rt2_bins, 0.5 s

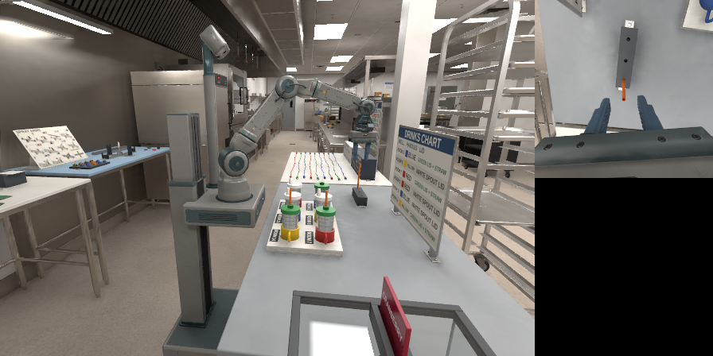R 617 142 188, -1 0 -100, -98 -17 1, 40. Base. Camera 340 -1121 422, -11 96 -26, 99 12 0

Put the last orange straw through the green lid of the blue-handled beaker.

0 128 130 121 128 128 128 194 128 128 128
